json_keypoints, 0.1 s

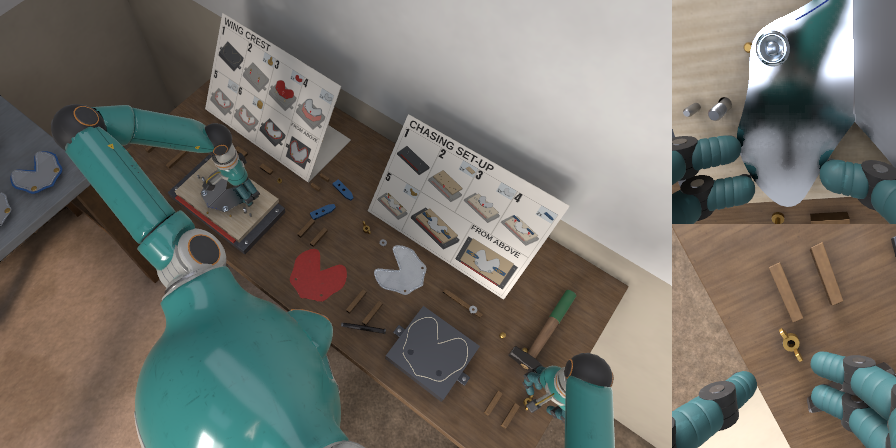R 479 -350 109, 0 0 -100, 11 99 0, 34, tips 0 -26 145, 12 25 146, -12 25 146. L 252 493 65, 8 -4 -100, -8 100 -4, 40, tips 0 29 130, 12 -32 133, -12 -24 130. Base. Camera 32 -259 1266, 26 39 -88, 80 -60 -2
{"right": {"points": [478.6, -349.6, 228.8, 475.9, -376.3, 108.8, 481.7, -322.8, 108.8], "thumb": [0.0, -26.0, 145.5], "index": [11.5, 24.9, 146.4], "middle": [-11.5, 24.9, 146.4]}, "left": {"points": [243.0, 498.0, 184.7, 249.7, 523.0, 63.8, 254.4, 463.7, 66.5], "thumb": [0.0, 28.8, 130.5], "index": [11.5, -32.1, 133.2], "middle": [-11.5, -23.6, 130.0]}, "base": [0.0, 0.0, 0.000]}

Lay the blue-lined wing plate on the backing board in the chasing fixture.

{"right": {"points": [478.6, -349.6, 228.8, 475.9, -376.4, 108.8, 481.7, -322.6, 108.8], "thumb": [0.0, -25.8, 145.5], "index": [11.5, 24.6, 146.5], "middle": [-11.5, 24.6, 146.5]}, "left": {"points": [244.6, 496.6, 179.7, 250.4, 514.8, 59.2, 253.9, 470.3, 60.9], "thumb": [0.0, 23.6, 128.5], "index": [11.5, -22.9, 130.5], "middle": [-11.5, -23.4, 129.9]}}
